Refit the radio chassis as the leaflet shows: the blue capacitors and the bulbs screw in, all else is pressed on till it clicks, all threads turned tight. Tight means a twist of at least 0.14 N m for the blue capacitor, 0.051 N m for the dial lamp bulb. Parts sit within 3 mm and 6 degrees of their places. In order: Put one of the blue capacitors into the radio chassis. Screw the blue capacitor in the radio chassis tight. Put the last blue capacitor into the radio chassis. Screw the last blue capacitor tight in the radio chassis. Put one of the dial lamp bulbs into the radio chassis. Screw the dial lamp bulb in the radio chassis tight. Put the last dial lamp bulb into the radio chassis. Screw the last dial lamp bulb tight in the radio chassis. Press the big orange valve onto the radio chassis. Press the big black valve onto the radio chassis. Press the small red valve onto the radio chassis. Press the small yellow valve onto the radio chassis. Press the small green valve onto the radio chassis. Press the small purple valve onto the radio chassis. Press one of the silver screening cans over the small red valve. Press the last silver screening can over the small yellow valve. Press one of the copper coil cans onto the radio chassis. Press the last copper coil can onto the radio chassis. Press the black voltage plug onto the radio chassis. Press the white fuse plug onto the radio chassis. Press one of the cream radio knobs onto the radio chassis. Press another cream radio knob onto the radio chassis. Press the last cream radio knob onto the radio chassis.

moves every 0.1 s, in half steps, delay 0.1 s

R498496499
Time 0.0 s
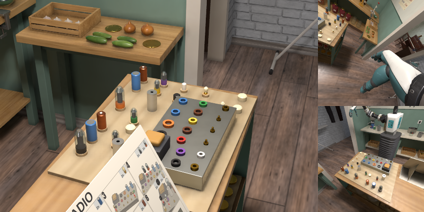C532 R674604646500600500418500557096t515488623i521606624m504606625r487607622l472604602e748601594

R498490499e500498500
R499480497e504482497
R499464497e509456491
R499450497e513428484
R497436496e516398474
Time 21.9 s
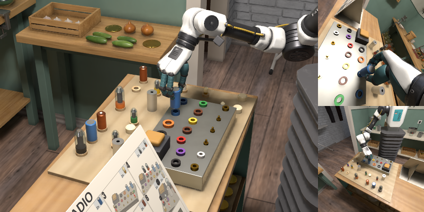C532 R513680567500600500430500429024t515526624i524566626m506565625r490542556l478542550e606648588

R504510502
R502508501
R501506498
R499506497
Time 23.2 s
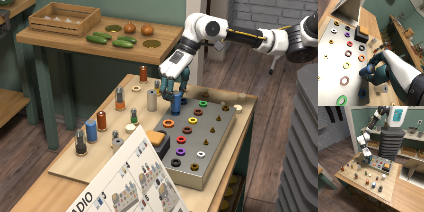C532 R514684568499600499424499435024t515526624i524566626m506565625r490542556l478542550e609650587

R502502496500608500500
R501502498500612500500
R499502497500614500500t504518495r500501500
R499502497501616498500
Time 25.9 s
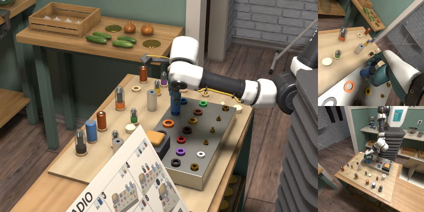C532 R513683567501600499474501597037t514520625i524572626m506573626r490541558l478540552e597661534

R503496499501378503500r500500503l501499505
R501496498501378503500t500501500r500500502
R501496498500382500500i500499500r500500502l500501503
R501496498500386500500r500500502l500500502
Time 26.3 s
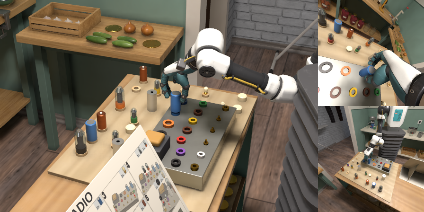C532 R514683568501600500417500556037t515521624i524573626m506573626r490540562l479539557e607664545

R501496498499388502500r500500502
R500496496497388501500r500500502l500500501
R502498496498388499500
R501496498498386499500
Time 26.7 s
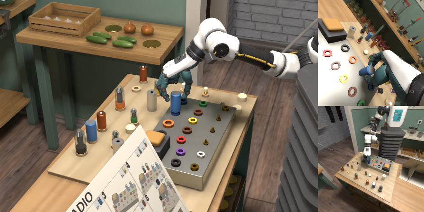C532 R514683567500600502403501474036t515521624i524572626m506573626r490540565l479539559e612656578

R501496498498384499500
R498496499496380498500
R499496497496378498500
R499496497498378499500
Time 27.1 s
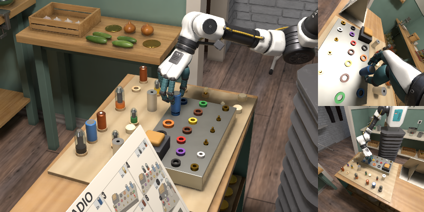C532 R514683568500600502441502419036t515521624i524572626m506573626r490540566l479539560e604649587

R500494496498392499500t500505500i500494500m500494500
R499496497498422499500
R501496498499454497500t500505500i500494500m500494500
Rt499500500i500499500m500494500
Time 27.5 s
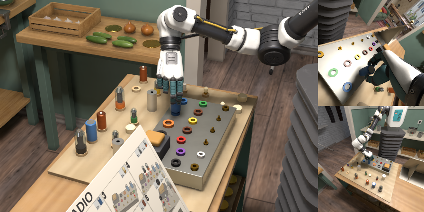C532 R513683567499600500511500401028t515525625i524568626m506567626r490540566l479539560e584646578

Rt500499500m500494500
R503496499500500500500t500502499i500497499m500499499
Rt501509498i499493498m500497498r500500499l500500499
Rt501516497i499491498m500494497r500500497l501500497
Rt501516496i499491498m500492497
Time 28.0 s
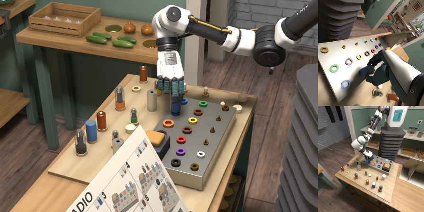C532 R513683567499600500516500401026t515525624i524567626m506565626r490540566l478539559e583646577

Rr500500497
Ri498490497r500500497l501500497
hold
R505496498t501515496r500500497
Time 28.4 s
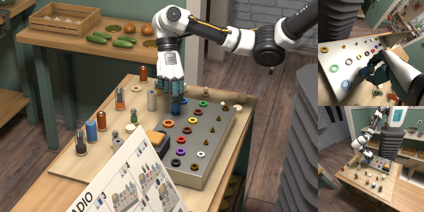C532 R513683567499600500516500401024t515526624i524567626m507565625r490540561l479539555e583646577

Rr500500497l500500498
Rt501516496l500500498
R503496499t502517496m499492497r500501498
Rl500501499
R503496499500502500500i499490497r499501499l500501499
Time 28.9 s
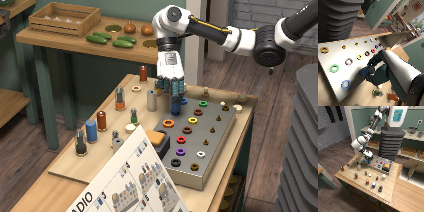C532 R513683567499600500516500401024t515526624i524566626m506565625r491541558l479539553e583646578

R503496499500514500500
R503496499500534500500t502517495r499501499l500501499
R503496499500568500500
R503496499500600500500
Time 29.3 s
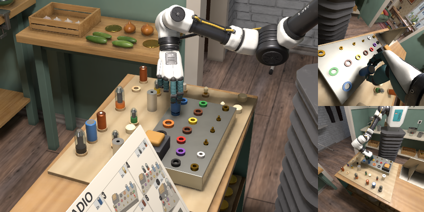C532 R513683567500600500493500400024t514526624i524566625m506565625r490542557l478541551e589647582

R503496499500618500500r500502499l500501499
R504496497500622500500
R502496496499620502500
R503496495501618503500
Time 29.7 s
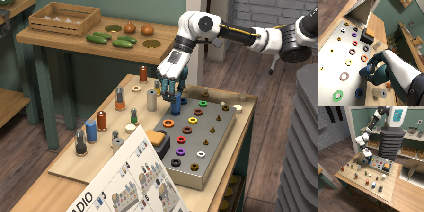C532 R514683568501600500424501435024t514527624i525566625m506565625r490543556l478542551e608650586

R501496494501616503500
R500496496502614501500
R500496496500612500500
R500496496500612500500t505517496
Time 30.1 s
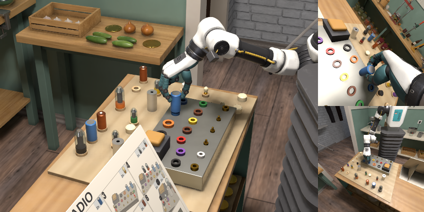C532 R514684568501600500400501505024t513526624i524566625m506565625r490543556l478542551e613661565

R500496496502614501500
R497496496503620499500
R498496495501622498500
R497496496501624498500
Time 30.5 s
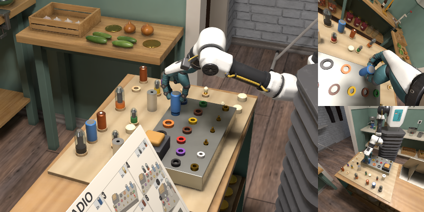C532 R514684568501600499432501573024t514526624i524566625m506564625r490543556l478542551e604664540

R497496496503624499500
R496494495503622499500
R496494495503606499500
R496494498502578501500
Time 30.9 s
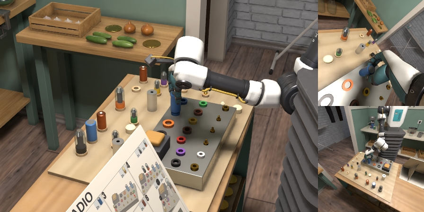C532 R514684568501600499497501600024t514526624i524566625m506564625r490543556l478542551e593660532

R496494498500546500500t503509498i499495499m500496499
R496496498t501500500i500501500m500499500
R496496498500498500500t501498500i500502500m500502500
R496496498502478501500t501496500i500504500m500504500
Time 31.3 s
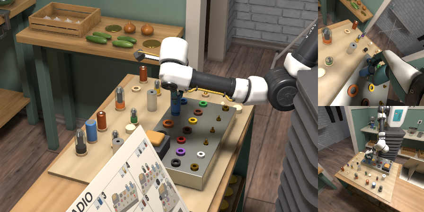C532 R514684568501600499523501597027t513524625i524567625m505566626r490543556l478542551e584657533

R499496497500450500500t501495500i500506500m500507499r500499502l500499501
R502498496500416500500i500504500m501507499r500498505l501497503
R504498497499390502500t501499500m501504500r500499504l500499504
R504498497499380502500t501501500m501501500r500498506l501499503
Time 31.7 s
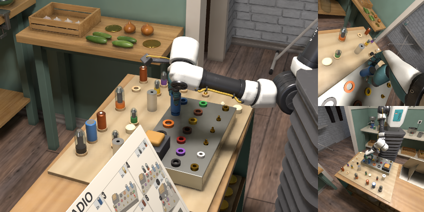C532 R513684567501600499474501597038t514520625i524572625m506573625r490542560l478540553e595661533

R503496499501378503500m500499500r500499505l501499506
R501496498502378501500
R501496498502380501500r500500502
R499496497499384502500r500500502
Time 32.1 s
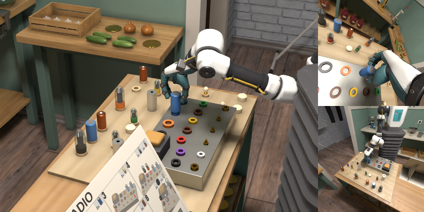C532 R514684568501600501412501548036t515521624i524572625m506573625r490541565l479539559e608664547

R499496497497386501500
R502496496497388501500
R502496496498388499500
R502498496498386499500
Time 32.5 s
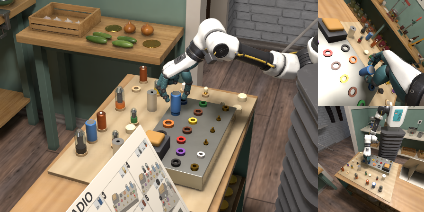C532 R514684568500600501401501483036t515521624i524572625m506572625r490540566l479539559e613660568

R499496497498384499500
R499496497497382501500
R498496499496382498500
R498496499498378499500
